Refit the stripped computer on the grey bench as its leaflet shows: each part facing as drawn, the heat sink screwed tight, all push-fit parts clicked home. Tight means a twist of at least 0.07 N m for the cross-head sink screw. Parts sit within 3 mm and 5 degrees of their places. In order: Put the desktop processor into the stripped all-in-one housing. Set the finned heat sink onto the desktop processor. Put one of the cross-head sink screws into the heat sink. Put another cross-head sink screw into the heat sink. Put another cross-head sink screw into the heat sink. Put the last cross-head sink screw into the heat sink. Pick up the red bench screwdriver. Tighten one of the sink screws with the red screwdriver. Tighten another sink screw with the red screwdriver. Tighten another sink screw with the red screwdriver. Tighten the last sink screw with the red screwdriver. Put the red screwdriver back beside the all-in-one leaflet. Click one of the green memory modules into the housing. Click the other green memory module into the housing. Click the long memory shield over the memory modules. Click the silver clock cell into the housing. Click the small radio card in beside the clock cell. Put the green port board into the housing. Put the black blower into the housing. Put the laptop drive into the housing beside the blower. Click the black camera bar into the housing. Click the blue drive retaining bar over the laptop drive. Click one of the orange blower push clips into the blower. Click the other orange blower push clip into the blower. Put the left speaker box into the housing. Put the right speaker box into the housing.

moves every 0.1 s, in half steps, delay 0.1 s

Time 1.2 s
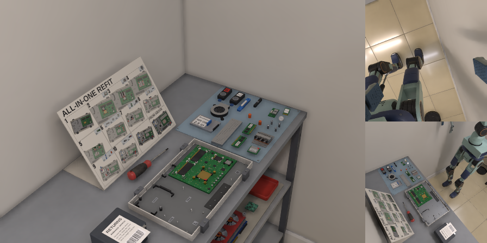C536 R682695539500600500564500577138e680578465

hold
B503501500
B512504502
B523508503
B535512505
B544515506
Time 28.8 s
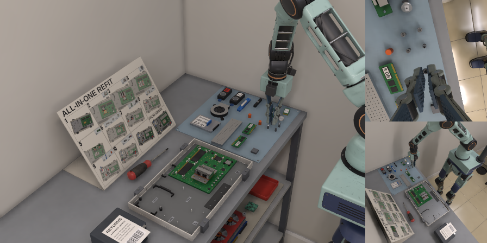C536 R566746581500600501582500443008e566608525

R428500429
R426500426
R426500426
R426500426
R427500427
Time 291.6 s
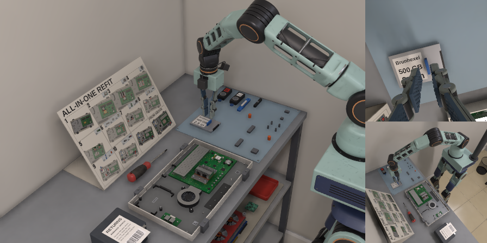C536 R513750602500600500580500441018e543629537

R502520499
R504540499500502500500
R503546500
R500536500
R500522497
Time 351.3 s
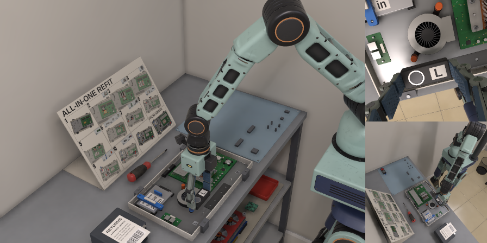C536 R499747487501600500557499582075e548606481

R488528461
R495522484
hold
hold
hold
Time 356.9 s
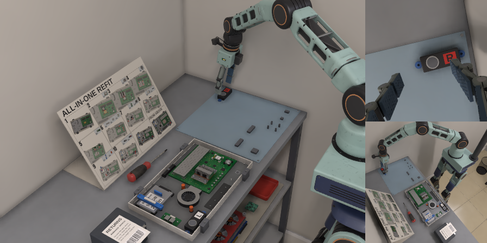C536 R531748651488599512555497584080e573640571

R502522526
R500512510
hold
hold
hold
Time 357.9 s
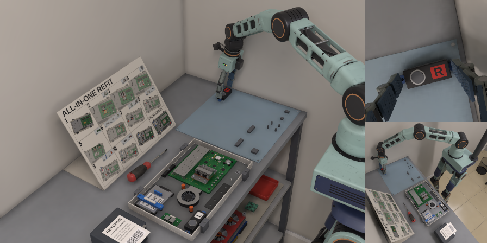C536 R532759655488598512555496584083e574651575

R503504500494500505500
R501496502
hold
hold
hold
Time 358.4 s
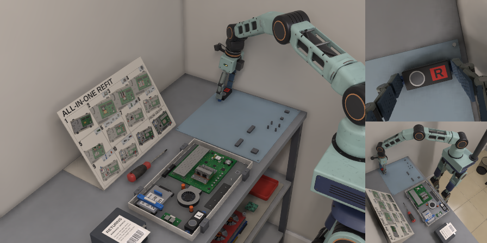C536 R532759655486598510555500584083e575653576

R500500500500500500480
hold
hold
hold
R500496500
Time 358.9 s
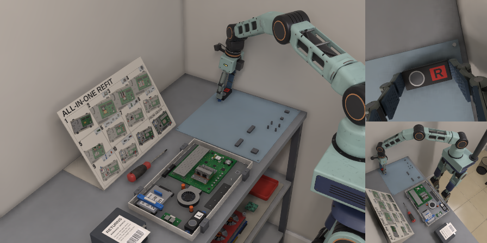C536 R532759655486598510555500584075e575653576

R500468497
R500438490
R501436459
R502458420e493396458
R502478398e491396449
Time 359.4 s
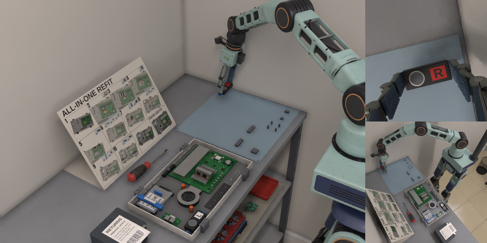C536 R532748646485598510555499584075e575635570

R502492390e492414450
R505502391497502500500e495430454
R503502392
R502500388
R502500390
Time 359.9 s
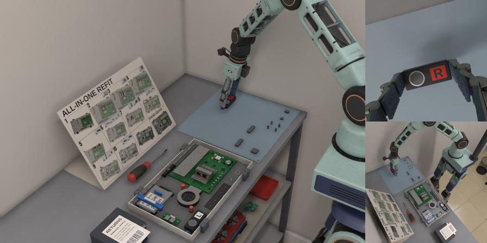C536 R533746615485598511556500583075e574614556

R502500393
R502500393
R502500390
R502500390499502498500
R502500393
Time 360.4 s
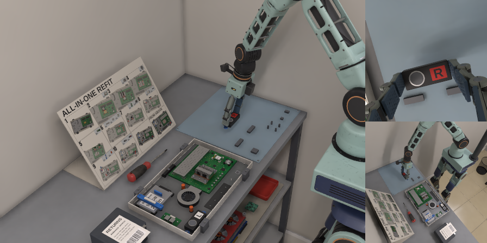C536 R534746586485598511556499583075e572603543

R503500392
R502500390
R502500390
R502500390
R502500390497500500500
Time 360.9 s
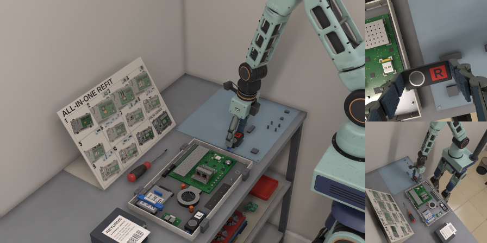C536 R534747556486598511556499583075e568596527

R500500394
R500506402
R501518429
R501528462
R499522486
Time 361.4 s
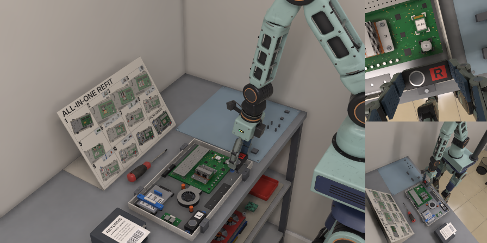C536 R535750534486598510556500583075e563596517

R501508494498502501500
hold
R500498500500500500500
hold
hold
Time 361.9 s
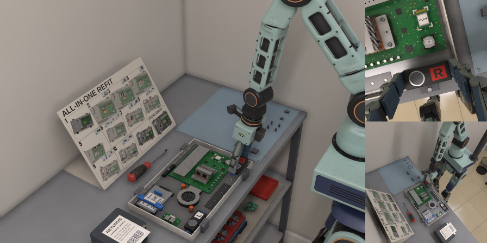C536 R535751534486598510557500582075e562597518

R497502500
R496504501
R497510500
R499516498
R500520500
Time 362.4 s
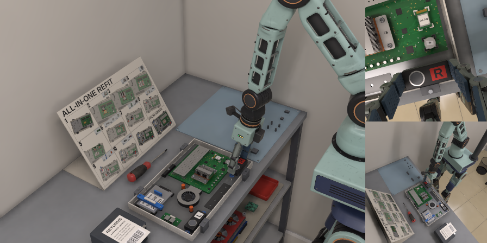C536 R534753533486598510557500582075e560598519

R500520500
R501518502
R500514500
R500508500
R500504500
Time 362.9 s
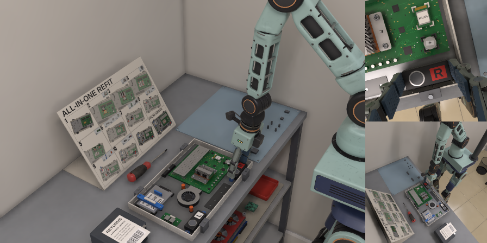C536 R534757534486598510557500582075e557602522

hold
hold
R500502500500498500510
R500502500500498500505
hold
R500500500
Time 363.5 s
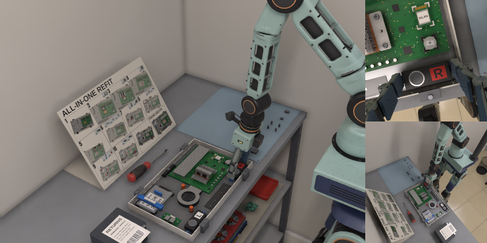C536 R534757534486599510556500583080e557602522

R500486500
R500462500
R502438499
R503420498
R505410496498502497500
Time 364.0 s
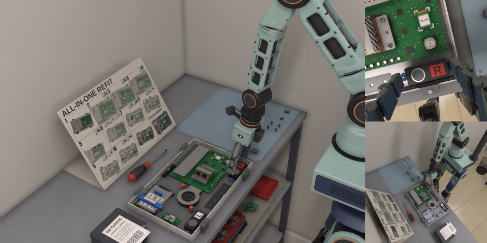C536 R534748534486598510556500583080e566592513

R513408490494502492500
R517408487490500487500
R520412487491500484500
R520420487491500484500
R519432488492500486500
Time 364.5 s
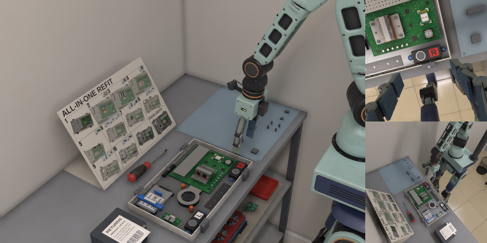C536 R539723530494600503556501583080e587581500

R512454493496500491500
hold
hold
hold
R500500500
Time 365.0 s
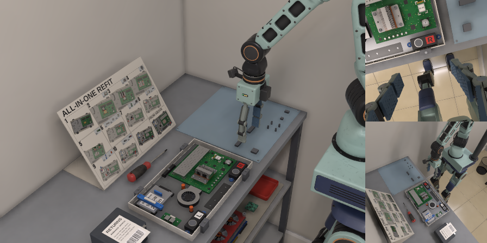C536 R541715529499600500556500583080e592580499

hold
hold
hold
hold
hold
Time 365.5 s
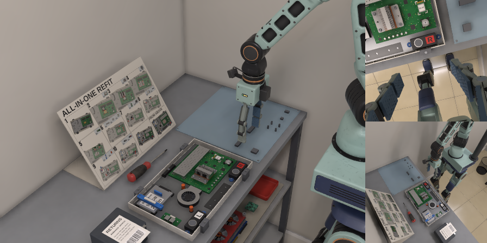C536 R541715529499600500556500583080e592580499

hold
hold
hold
hold
hold
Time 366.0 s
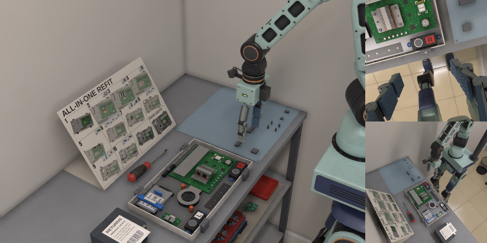C536 R541715529499600500556500583080e592580499

done
